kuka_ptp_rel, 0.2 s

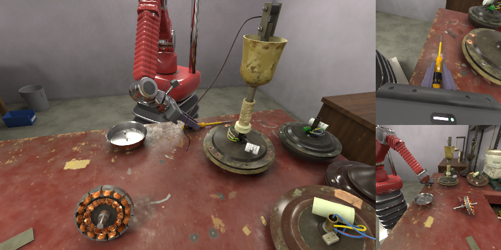R joints -29 49 88 48 71 42, 419 437 18, -56 50 -67, 66 75 1, 23. Camera 1030 728 479, -73 -39 -57, -50 87 4

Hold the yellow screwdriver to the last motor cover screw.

PTP_REL {A1 0.01, A2 -1.26, A3 0.14, A4 -0.28, A5 0.75, A6 0.86}
GRIP(0.5)
